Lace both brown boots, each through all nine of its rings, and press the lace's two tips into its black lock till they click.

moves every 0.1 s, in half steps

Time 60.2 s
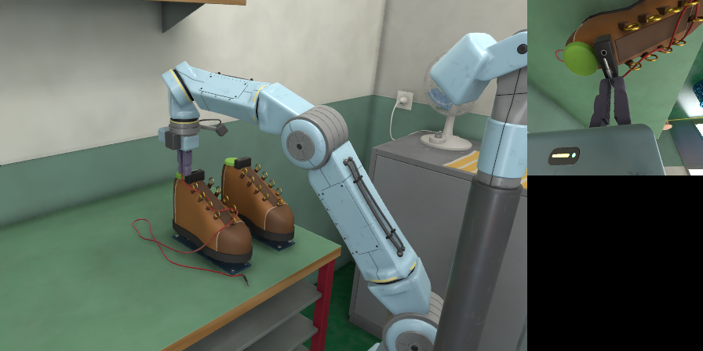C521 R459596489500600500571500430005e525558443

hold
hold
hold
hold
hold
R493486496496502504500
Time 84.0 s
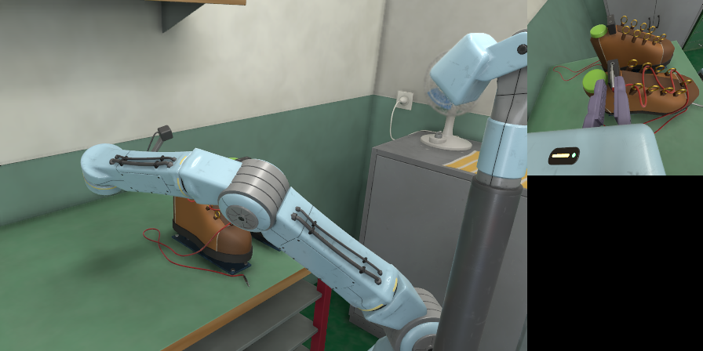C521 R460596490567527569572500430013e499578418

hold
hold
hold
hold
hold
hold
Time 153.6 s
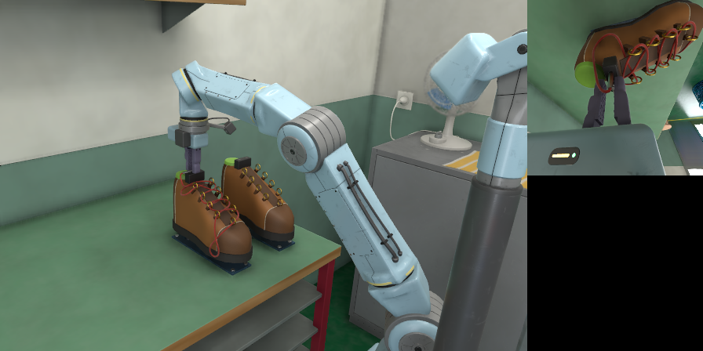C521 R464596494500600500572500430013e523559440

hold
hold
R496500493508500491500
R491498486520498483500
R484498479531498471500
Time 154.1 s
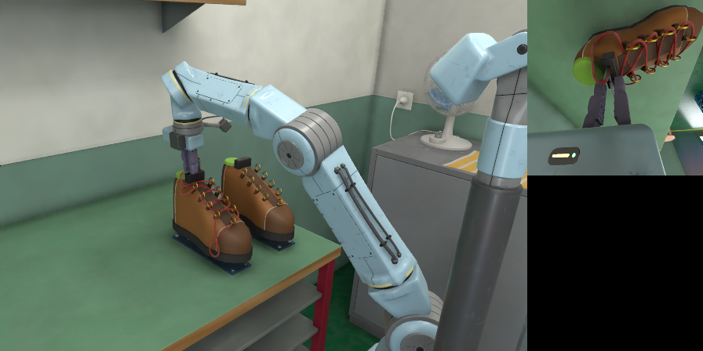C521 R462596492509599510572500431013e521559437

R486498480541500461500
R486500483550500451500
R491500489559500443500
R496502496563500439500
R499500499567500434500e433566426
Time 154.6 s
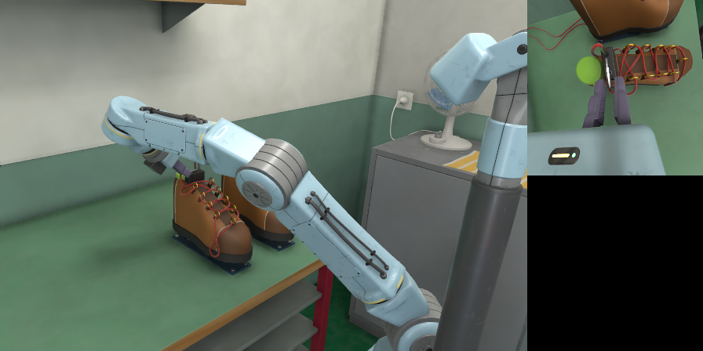C521 R460596489553565554572500430013e506570423

R500498500562498440500
R500500500552498450500
R501500501531500469500
R500500500513500487500
hold
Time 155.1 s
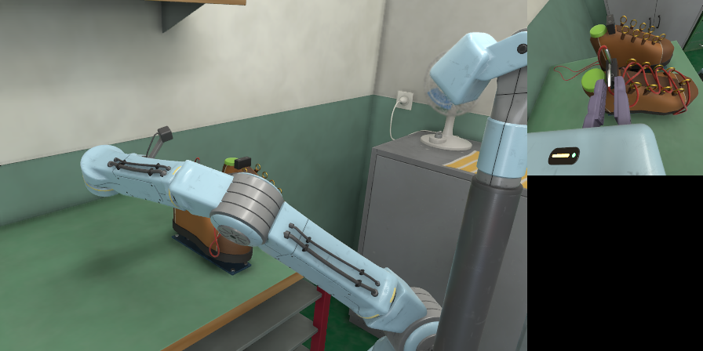C521 R460596489567526570572500431013e496581411

hold
R499502501
hold
hold
hold
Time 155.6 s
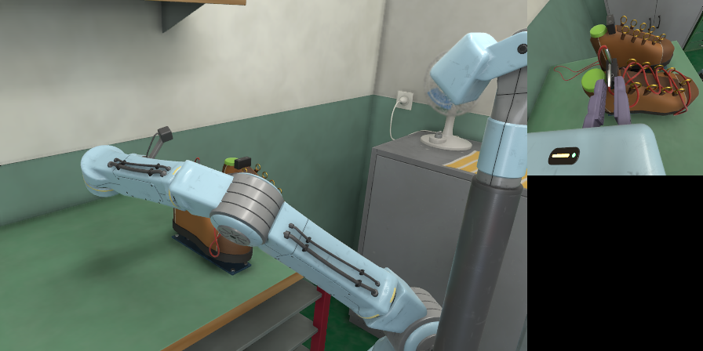C521 R460596489567527570572500431013e496581411

hold
hold
R499500504
R499500507500502500487
R499500507
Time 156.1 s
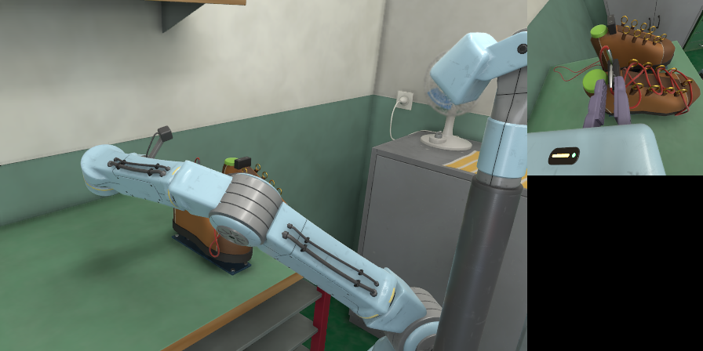C521 R460596490567527569572500430010e496582412

hold
hold
hold
hold
hold
hold
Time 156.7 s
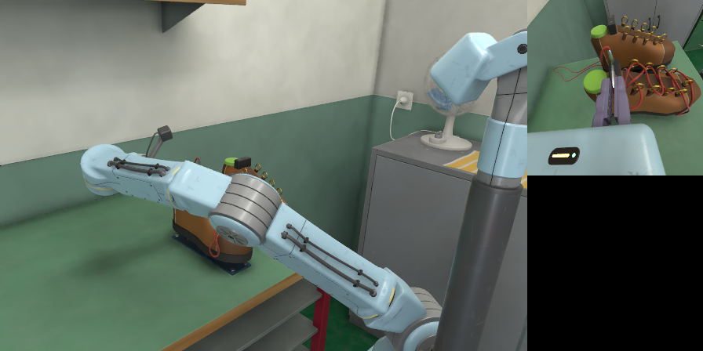C521 R460596490567527569572500430005e495582413

R500490497497498503500
R500478497494498511500
R506468500482494536500
R511466503469490560500
R517458503463488578500
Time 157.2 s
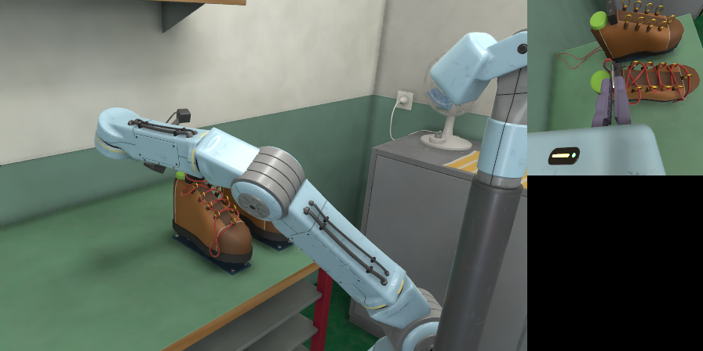C521 R461589490549557566573513433005e504571416

R510456501458486582500
R496438493458484577500
R480420480462484567500
R464402471465482558500
R459392468468480550500
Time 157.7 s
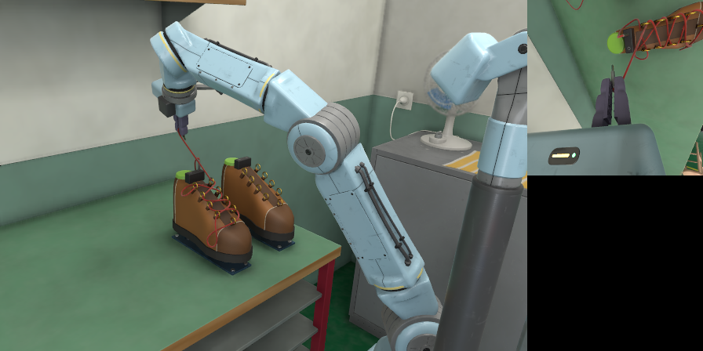C521 R457567485491591541568536436005e526554427

R460410472472482540500
R469432478475484531500
R473454482475486526500
R483506489468490513500
R496564499460494500500
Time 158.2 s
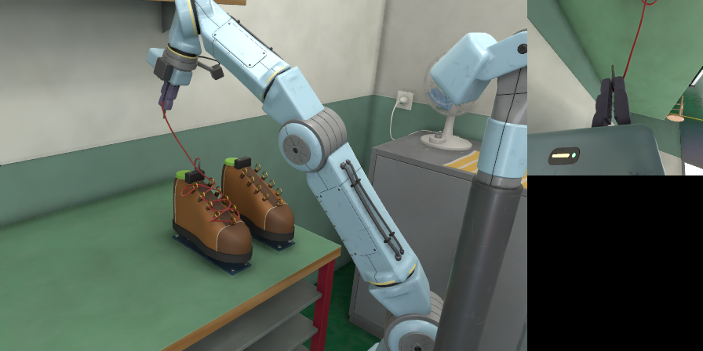C521 R450558480467593513567533434005e523558439

R506598506459494490500
R516606513462496485500
R529592528469498483500e502504521
R540566539476498485500
R540544542486498489500
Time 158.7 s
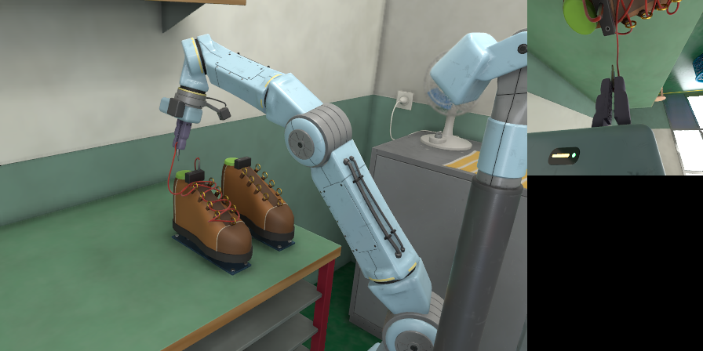C521 R457581487479596483572504430005e526558444

R534536539491500492500
R526526525
R514520514
hold
hold
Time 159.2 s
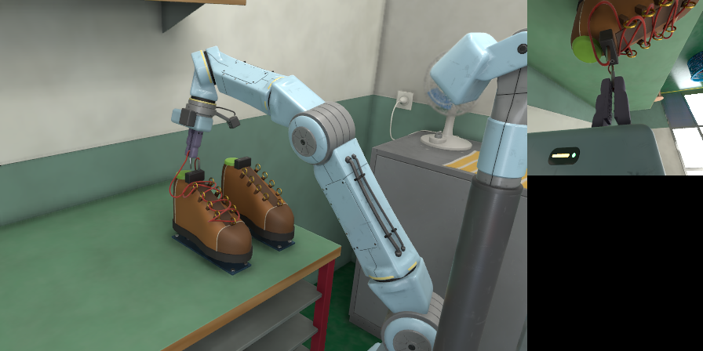C521 R462586492481596481572500430005e528557447

hold
R500500500
hold
hold
hold
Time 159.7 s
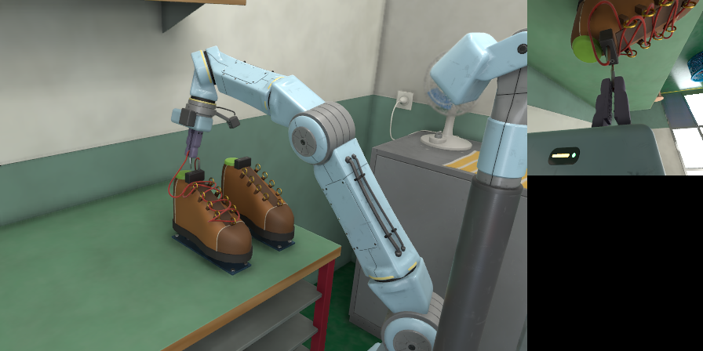C521 R462586492481596481572500430005e528557447

R500502500
R500508500
R500510500
R500510500
R500510500
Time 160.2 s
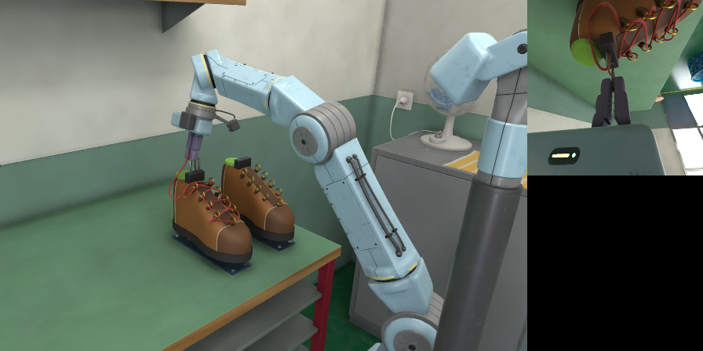C521 R462588492481596481572500430005e529557446

R500512500
R500512500
R501512501
R501514501
R501514501
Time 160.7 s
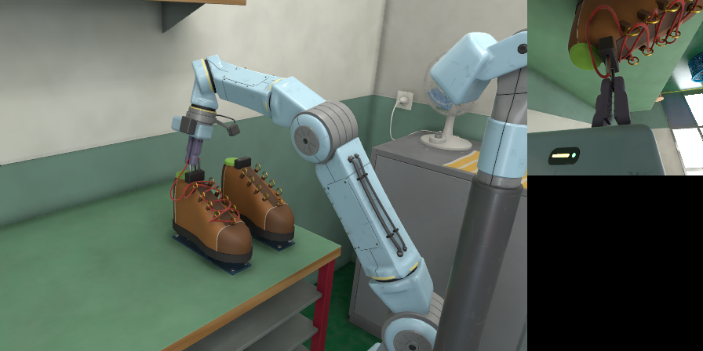C521 R462591492480596481572501430005e529556446

R501514501500500497500
hold
hold
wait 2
R499514501
R499516501
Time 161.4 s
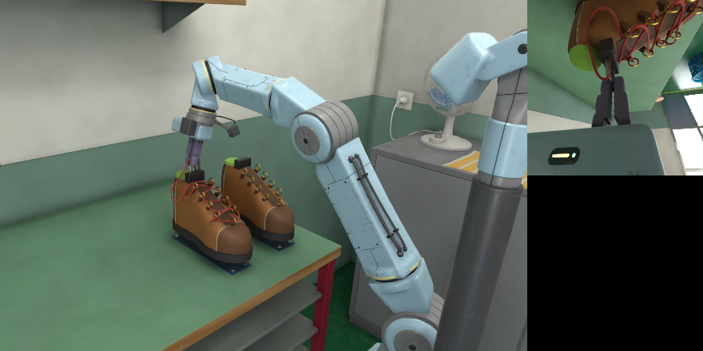C521 R462592492481596481572500430005e529556446

R499518501
R499516501
R497520503
R497522503
hold
hold
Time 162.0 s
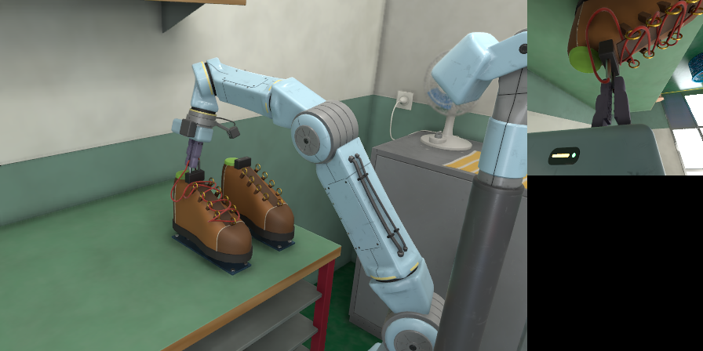C521 R462592492480596481572501430005e529556446

hold
hold
R499510501
R500500500500500497510
R501498499500500497507
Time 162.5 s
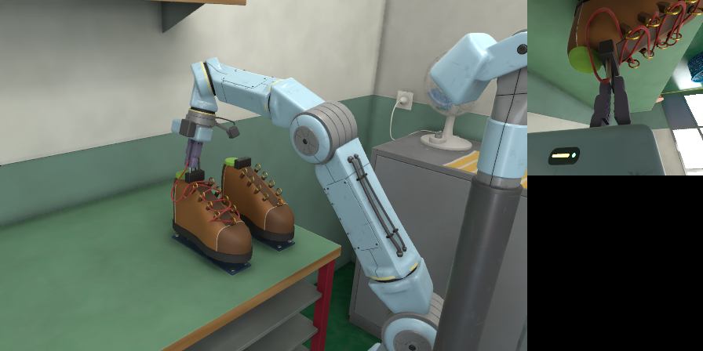C521 R462592492482596481572500430011e529557446

hold
R500500500
hold
hold
R503484500
R509468503500504500500
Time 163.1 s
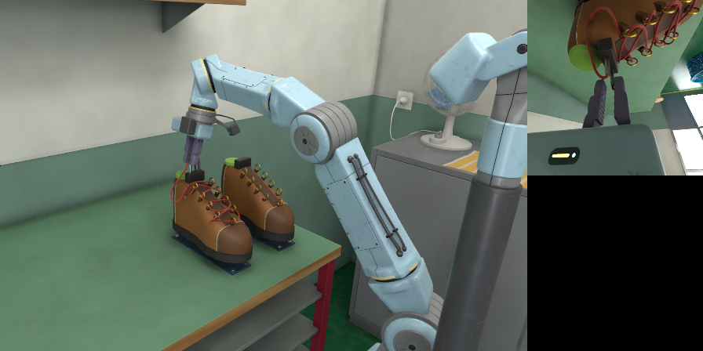C521 R462590492482596481572499430013e529557446

R523458511500512500500
R540454522500524497500
R570464538503540494500
R592482552501554493500e542474483
R609492563501562493500
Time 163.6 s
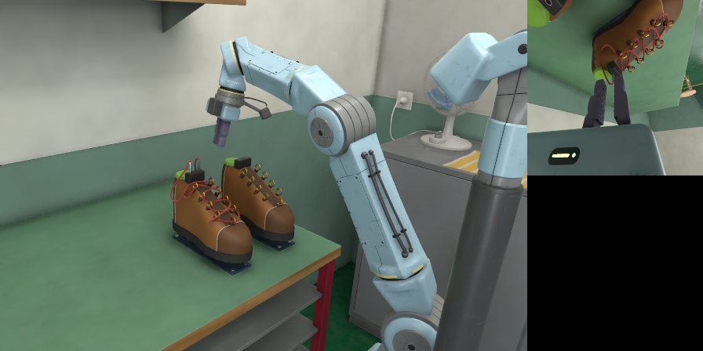C521 R480581502480597488542498409013e537552445

R608502564503562491500
R609514563504560490500
R604528560503558491500
R591550553501550493500
R584568549501544493500
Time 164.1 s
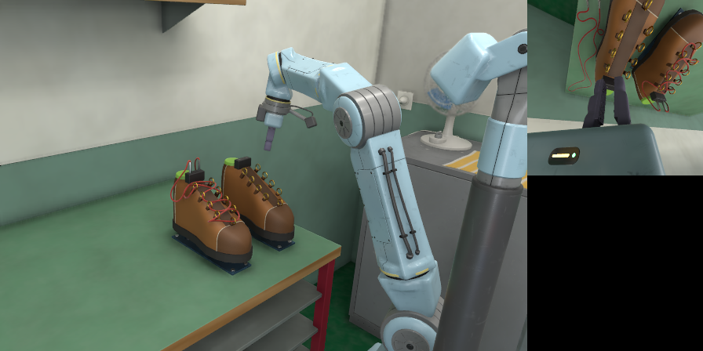C521 R508590518484599500490498401013e547548443

R571580542501538493500e501498501
R561586535503532494500e493502504
R540590525501522496500e487506507
R519588515501512499500e483510511
R503592508
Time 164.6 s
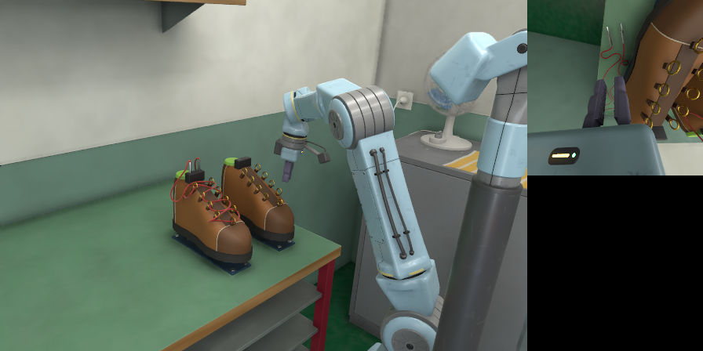C521 R520614525488599504468500405013e545549445

R494590503
R492588503
R492582503
R492564503
R494546500
